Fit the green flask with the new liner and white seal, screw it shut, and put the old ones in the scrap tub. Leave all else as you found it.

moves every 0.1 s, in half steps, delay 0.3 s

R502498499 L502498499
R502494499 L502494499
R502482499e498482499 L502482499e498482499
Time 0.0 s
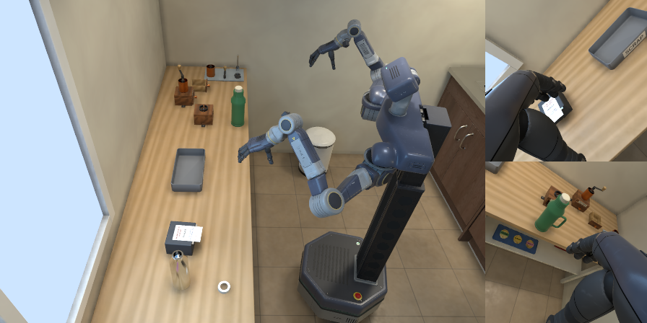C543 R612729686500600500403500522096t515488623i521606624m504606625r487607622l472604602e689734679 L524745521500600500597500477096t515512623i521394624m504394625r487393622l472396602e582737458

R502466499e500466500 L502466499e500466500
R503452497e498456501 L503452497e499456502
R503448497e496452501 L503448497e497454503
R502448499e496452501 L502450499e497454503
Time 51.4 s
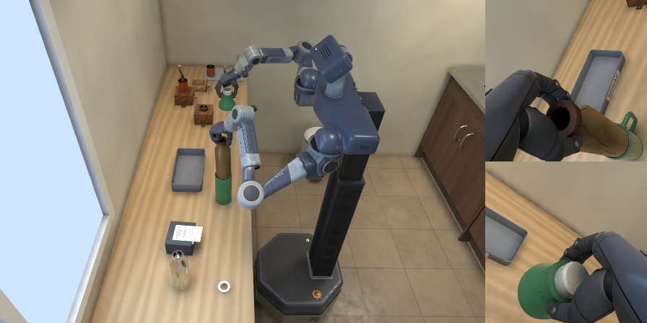C543 R491746638500600500400500507050t516515624i524579625m506580625r490543556l478542551e584708678 L489748551500600500578500438033t515477624i524429625m506429625r490459557l479459552e517737467

L427510567512472493500e481492559
L426526569516470494500
L427542567518468497500
L432556564516468496500
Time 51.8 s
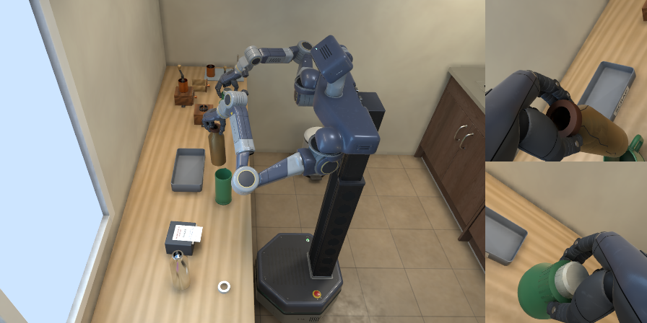C543 R491746638500600500400500507050t516515624i524579625m506580625r490543556l478542551e584707678 L480739559503600506585500447033t515477624i524429625m506429625r490458556l478458551e512730477

L435566561518468497500
L436572559517468499500
L436574559517468499500e504524559
L438572557517470499500e508522560
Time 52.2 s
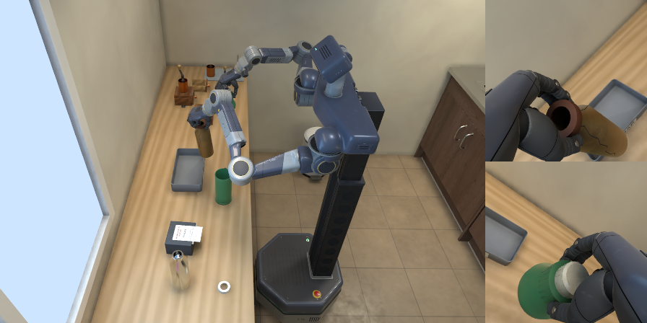C543 R491746638500600500400500507050t516515624i524579625m506580625r490543556l478542551e584708678 L463747575506598518595500468033t515477624i524429625m506429625r490458556l478458551e509732490

L454572543517472499500e509526548
L474570526515476500500e510530530
L489542509508486502500
hold
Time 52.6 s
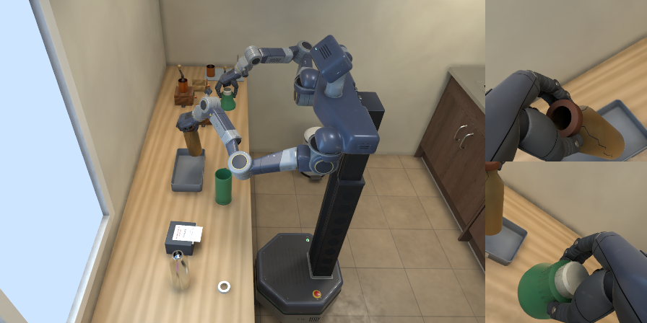C543 R491746638500600500400500507050t516515624i524579625m506580625r490543556l478542551e584707678 L448763589503595531600500491033t515477624i524429625m506429625r490458556l478458551e510738504

hold
hold
hold
L502506501502500501500
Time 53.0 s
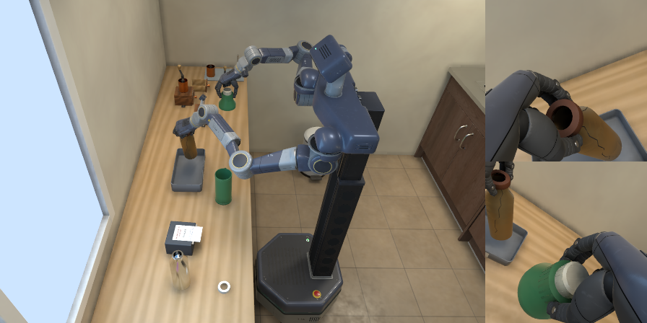C543 R491746638500600500400500507050t516515624i524579625m506580625r490543556l478542551e584707678 L444773593499593537600500502033t515477624i524429625m506429625r490458556l478458551e511742508

L503518505
L503534511502500499500
Rt504542486i497478496m500480495 L503546518504502499500
L506554516506504502500
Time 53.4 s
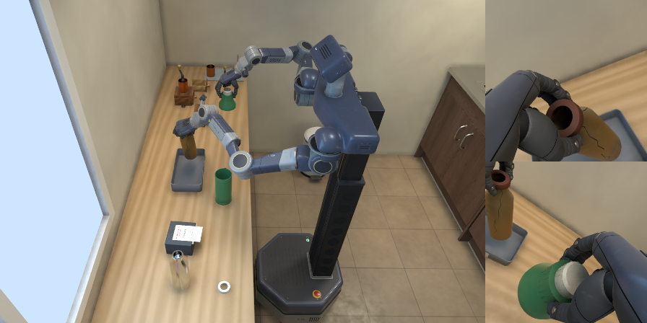C543 R491746638500600500400500507050t516515624i524579625m506580625r490543556l478542551e584708678 L444773594499593537600500502033t515477624i524429625m506429625r490458556l478458551e512742508

L506554510506502502500
L503544490508502500500
L502532470513502499500e509530461
L502524449516500501500e510536443
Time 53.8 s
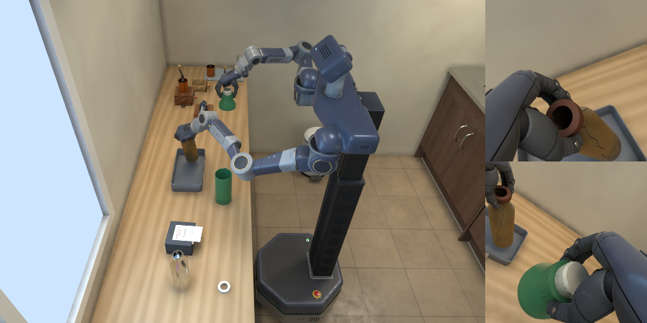C543 R491746638500600500400500507050t516515624i524580625m507580626r490543556l478542551e584708678 L444783597500592540600500501033t515477624i524429625m506429625r490458556l478458551e514747510

L504524441516500501500e516540438
L504528441513500499500e520538443
L503532445509500498500e522534452
L503538451502500499500e518526466
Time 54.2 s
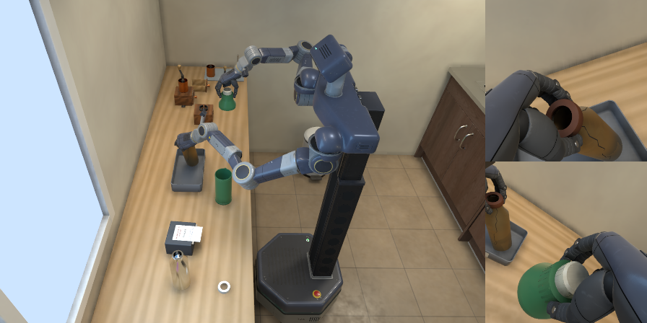C543 R491746638500600500400500507050t516515624i524580626m507580626r490543556l478542551e584707678 L444791592499588548600501500033t515477624i524430625m506430625r490458556l478458551e516754502

L503542459494500500500
L504546466485500500500
L502550471482500499500
L504552480479500500500
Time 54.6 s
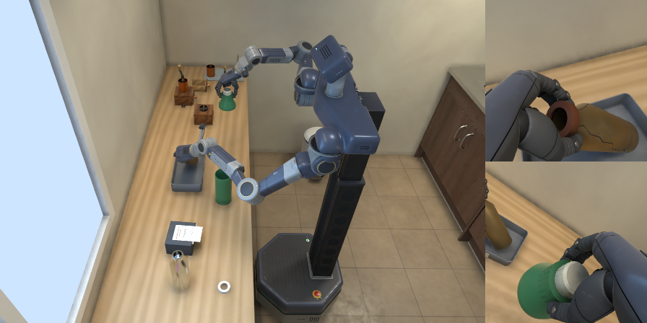C543 R491746638500600500400500507050t516515624i524580626m507580626r490543556l478542551e584708678 L445797581500584554600500500032t515477624i524430625m506430626r490458556l478458551e520761491

L503550488475500501500
L504546495475500499500
L502542501475500499500t500484496m501511495r500499499
L502538501477500502500
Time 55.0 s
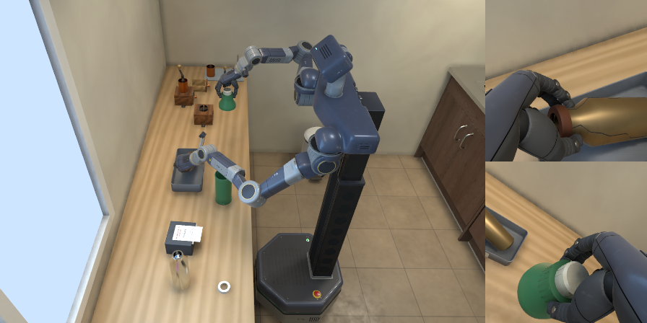C543 R491746638500600500400500507050t516515624i524580626m507580626r490543556l478542551e584708678 L445809574500590543600500500033t515477624i524430625m506429626r490458556l478458551e522763491

L502534501479500502500e490486535
L502524499485500500500
L502512499492500500500
L502506499496500501500
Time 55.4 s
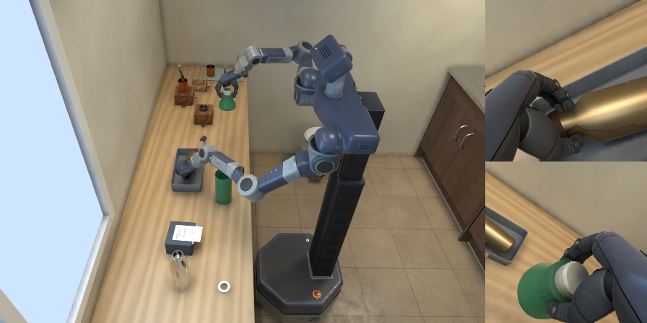C543 R491746638500600500400500507050t516515624i524580626m507580626r490543556l478542551e584707678 L445819574500597526600500500034t516478624i524430625m507429626r490458556l478458551e520762498

hold
hold
L502500499498500499500t501487497i499505499m499508497
L502500499498498499500t500495499i500502500m500503499
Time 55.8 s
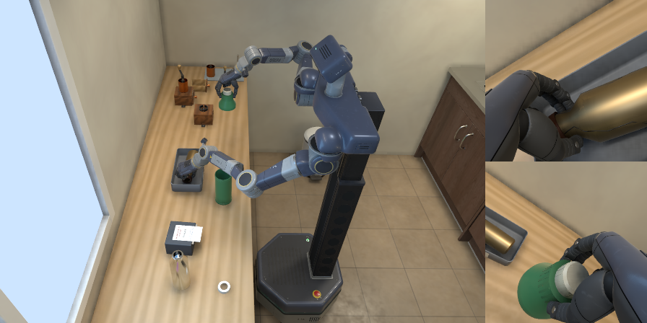C543 R491746638500600500400500507050t516515624i524580626m507580626r490543556l478542551e584708678 L444823574500598518600500500034t515479624i523430625m508429626r490457555l478458551e519761502

L502498499500496500500t500501500i500499500m500499500
L503498497500496500500t500502500i500498500m500498500
Lt500503500i500496500m500497500
L502498499500498500500t500504500i500494500m500494500r500500501l500500501
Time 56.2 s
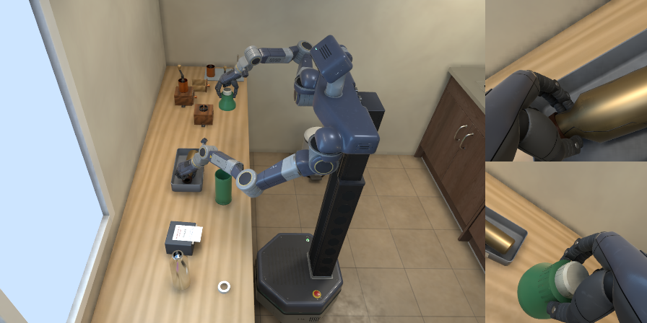C543 R491746638500600500400500507050t516515624i524580626m507580626r490543556l478542551e584708678 L445824574500598517600500501035t515479624i523430625m507429626r490457555l478458551e519761502

L502498499500496500500t500511500i500488500m500487499r500501504l500502504
L502494499t500509500i500489500m499490499r500503505l500501503
L502480499r500502506l500501504
L503460497
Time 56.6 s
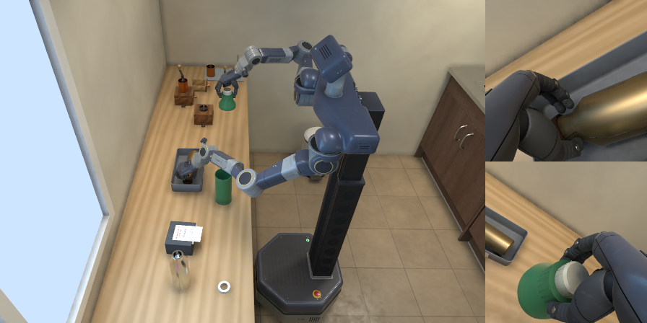C543 R491746638500600500400500507050t516515624i524580626m507580626r490543556l478542551e584708678 L445824574499598517600500503042t515483624i523426625m508425626r490457556l478458551e519761503

L503434488500502500500l501502504
L503414474r500500502
L506422443498500499500r500500502l501501503e492480441
L508440413r500500502e501488423
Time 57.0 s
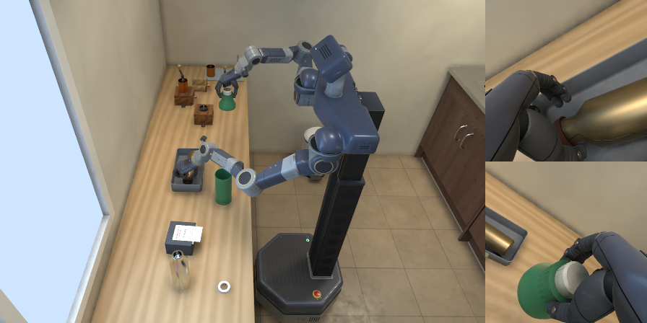C543 R491746638500600500400500507050t516515624i524580626m507580626r490543556l478542551e584708678 L445819574499598517600500504061t515491624i523416625m507415625r490460562l478459555e519760502

R503498497 L508456390496498499500r500500502e514500415
L511466380494496498500e522504415
L512468379496494499500e528504416
L509468380496494499500e531500421
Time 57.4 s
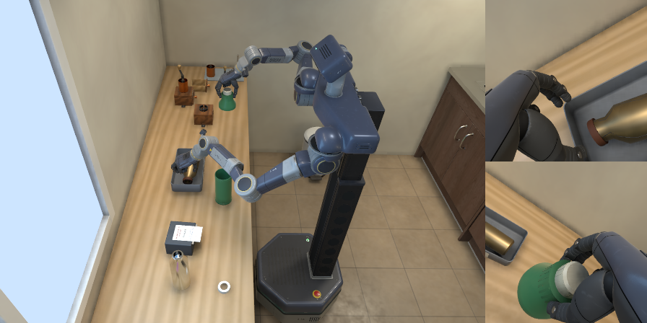C543 R491746638500600500400500507050t516515624i524580626m507580626r490543556l478542551e584707678 L445803562499599516600500504061t515492624i523415625m507415625r490460565l479461559e518756489

L509468380494494498500e533496426
L510468378494494498500e536494431
L510466378496492499500e539492434
L510466378496492499500e540490441
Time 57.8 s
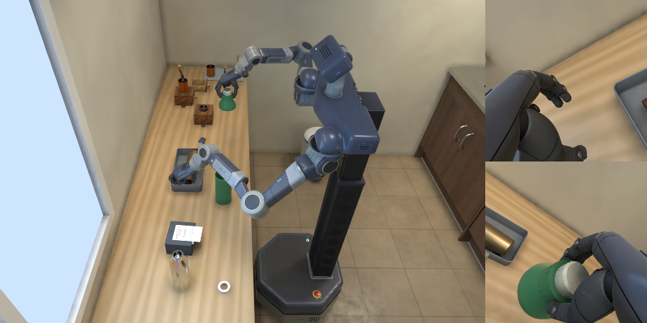C543 R491746638500600500400500507050t516515624i524580626m507580626r490543556l478542551e584708678 L447796536499599513600500508062t515492624i523415625m507415625r490460566l479461559e524757470

L510468378494494498500e541488445
L509470380494494498500e539488449
L509468380496492501500e540486453
L509466380496492501500e539484457
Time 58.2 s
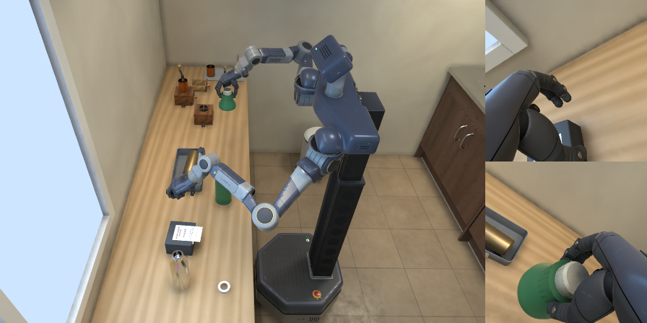C543 R491746638500600500400500507050t516515624i524580626m507580626r490543556l478542551e584708678 L449789509499600510599500514062t515492624i523415625m507415625r490460566l479461559e533756455

L509470380496492499500e538482461
L510474378496492499500e535482466
L510476378494494498500e533482470
L510480378494494498500e530484475
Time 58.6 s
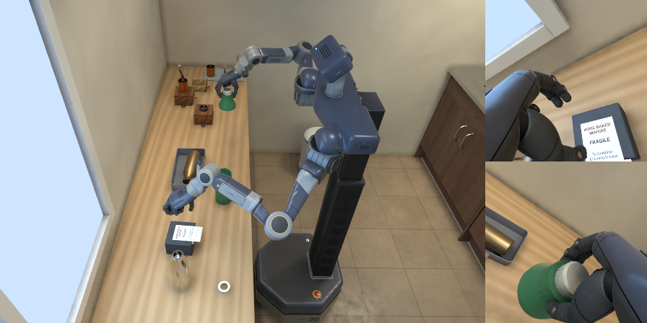C543 R491746638500600500400500507050t516515624i524580626m507580626r490543556l478542551e584708678 L451782482498600506598500519062t515492624i523415625m507415625r490460566l479461559e543753444

L511484382496492499500e527484479
L510488391496492499500e521486483
L506492419e513490489
L504496449498498501500e508494494
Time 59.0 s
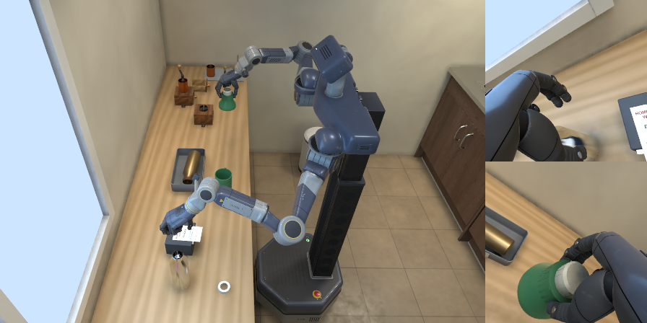C543 R491746637500600500400500507050t516515624i524580626m507580626r490543556l478542551e584708678 L453777455500600502597500524062t515492624i523415625m507415625r490460566l479461559e551749437

L505496476
L504498495
hold
hold
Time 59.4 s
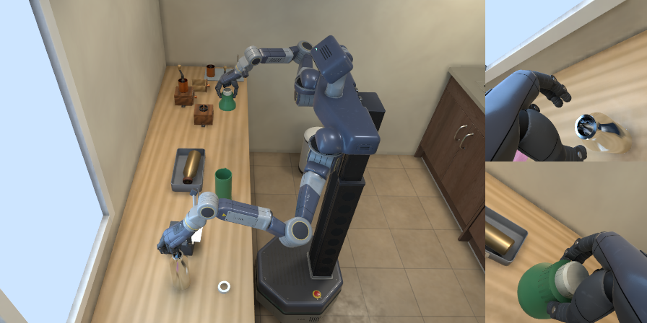C543 R491746637500600500400500507050t516515624i524580626m507580626r490543556l478542551e584708678 L454775436500600500596500527062t515492624i523415625m507415625r490460566l479461559e555747435

hold
hold
L501498502
hold
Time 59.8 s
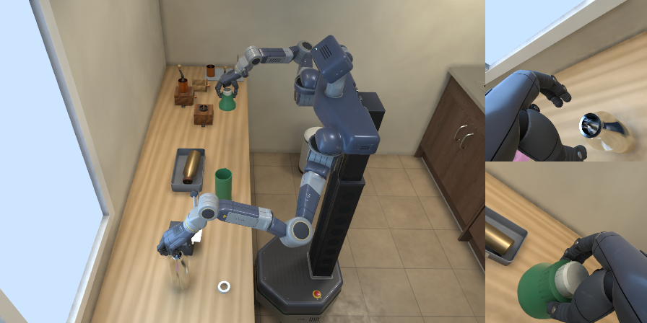C543 R491746637500600500400500507050t516515624i524580626m507580626r490543556l478542551e584708678 L454775435500600500596500528062t515492624i523415625m507415625r490460566l479461559e555747434

hold
hold
L503508503t500497500i500502500m500501500
L502520507t501491500i500504500m499504500r500500499l500500499
L500536508t500497500i500502500m500501500r500499500l501500500
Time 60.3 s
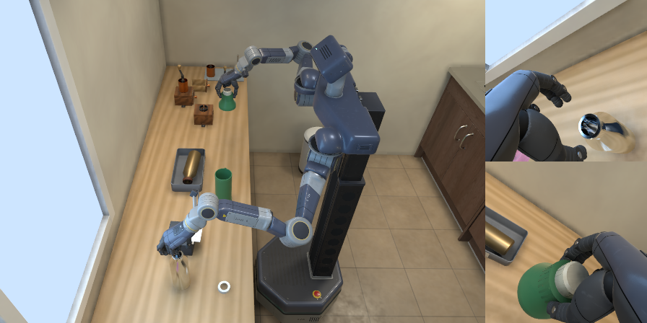C543 R491746637500600500400500507050t516515624i524580626m507580626r490543556l478542551e584708678 L454775436500600500596500528062t515492624i523415625m507415625r490460566l479461559e555747434

L500546508t501491500i500505501m500505500r500500499l500500499
L502544507t500503500i500500501m500501500r500500501l500500501
L501536502t500503500i500499500
L502524501
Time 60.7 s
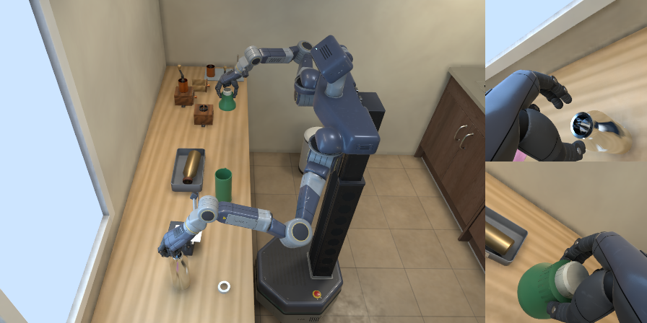C543 R491746637500600500400500507050t516515624i524580626m507580626r490543556l478542551e584708678 L454781437500600500596500528054t515486624i523418625m506417625r490460565l479461559e555750435

Rt502541486m500479494 L502514501m500499500
L502506499
hold
hold
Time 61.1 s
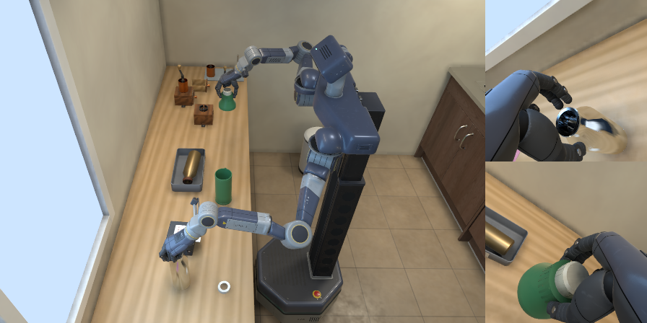C543 R491746637500600500400500507050t516515624i524580626m507580626r490543556l478542551e584708678 L454788438500600500596500528055t515488624i523418625m506418625r490460566l479461560e556754437

L504498501
hold
Lt500495500i500504500m500504500
Li500505500m500505500
L502498501500502500500t500495500i500505500
L502498501500504500500t500496500i500505500m500505500
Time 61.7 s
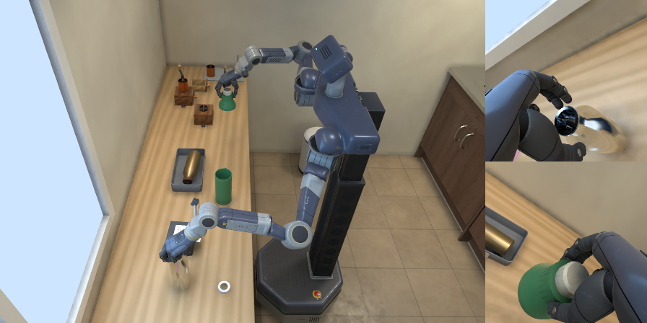C543 R491746637500600500400500507050t515515624i524580626m507580626r490543556l478542551e584708678 L454789438499600500596501528055t515488624i523418625m506418625r490460566l478461560e556755437

Rt504541486 Lt500496500i500505500m500505500
L502500499500502500500i500505500
L502500501500504500500t500496500i500504500m500505500
L502498501500504500500t500496500i500504500m500504500
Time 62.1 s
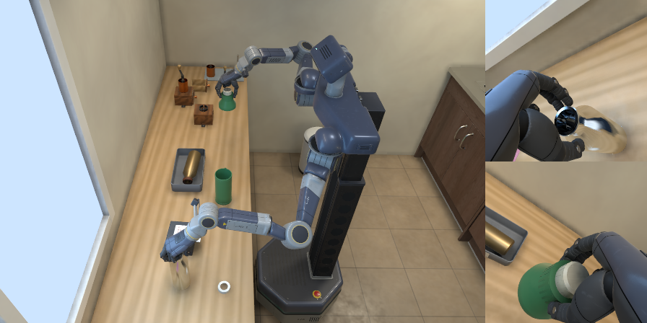C543 R491746637500600500400500507050t515515624i524580626m507580626r490543556l478542551e584708678 L454789438500600500596500526044t515483624i523423625m506423625r490460566l478461560e556755437

L502498501500504500500t500496500i500505500m500505500
Lt500498500i500501500m500501500e499492496
L502498499500502500500t500491498i500503499m500503499r500500498l500500498
L502498499500504500500t501484496i499506498m500506497r500500497l501500497
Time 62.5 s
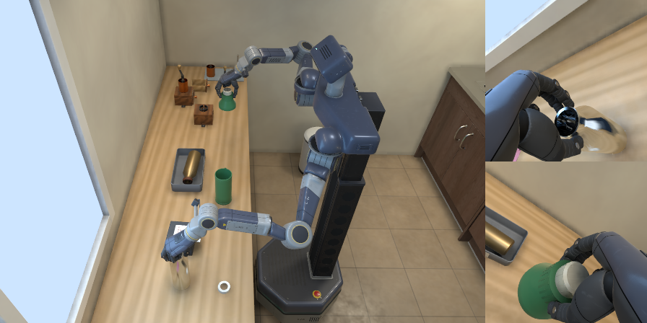C543 R491746637500600500400500507050t515515624i524580626m507580626r490543556l478542551e584708678 L454789438500600500597500524036t515479624i523428625m506429625r490460566l478461560e556754437

Lt501483496i499507498m500507497
Rt505541486 L502498501500502500500t501483496i499509498m500509497r500500497l501499497
L504492501500504500500r500500497
L505462504500502500500l500500498
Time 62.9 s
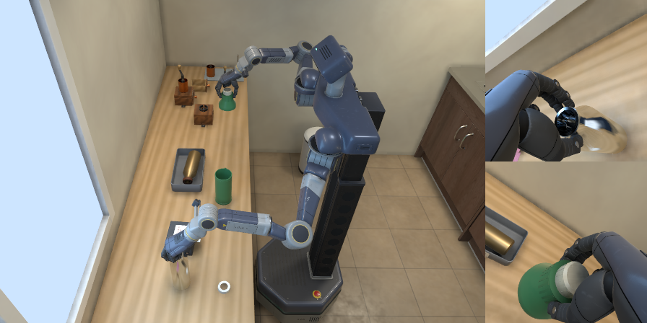C543 R491746637500600500400500507050t515515624i524580626m507580626r490543556l478542551e584708678 L454789438500600500598500522033t515478624i524429625m506429625r490460565l479461558e556753437

L506430510r500500497l500500498
L509404527499506502500
L516394546500514500500r500499497l500499498e489454487
L522402562500520500500e489454488
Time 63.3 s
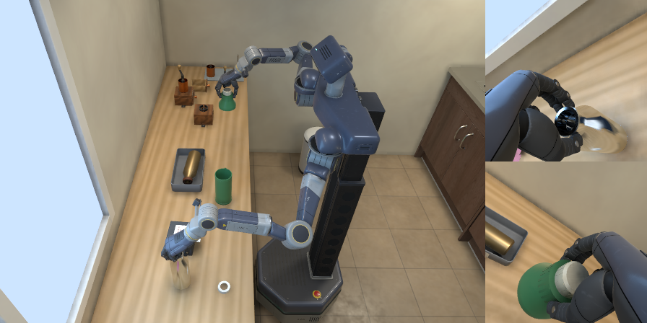C543 R491746637500600500400500507050t516515624i524580626m507580626r490543556l478542551e584708678 L454786438500600500598500520033t515477624i524430625m506430625r490460561l479460555e556752436

L526418576500520500500e487464494
L531438590500520500500r500499498l500499498e485480500
L536454602500520500500e482484503
L538464608502522499500e479488507
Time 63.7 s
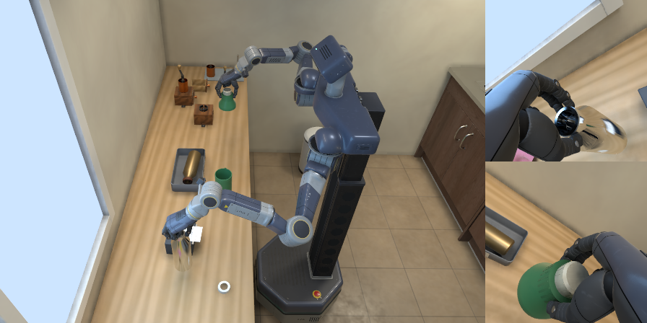C543 R491746637500600500400500507050t516515624i524580626m507580626r490543556l478542551e584708678 L457765447499600500599501511033t515477624i524430625m506430625r490459558l479459553e554743433

L537466610502524499500r499498499e474486509
L539466613500524500500e467484514
L539466613500524500500e462480516
L539468611501524498500e457478521
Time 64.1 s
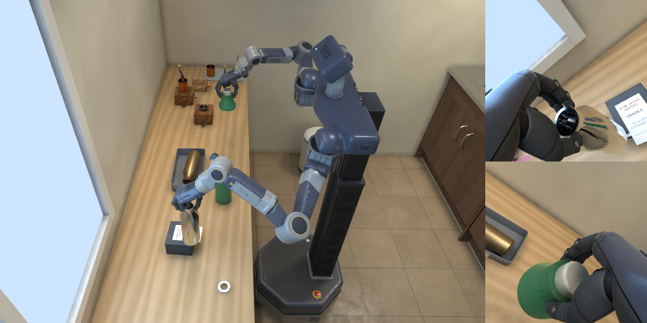C543 R491746637500600500400500507050t516515624i524580626m507580626r490543556l478542551e584708678 L464754469499600500600501495033t515477624i524430625m506430625r490459556l478459551e551740434

L539468611501524498500e451476528
L537468612502526501500e446474535
L537470612502526501500e445472540
L539472611500524500500e443472546
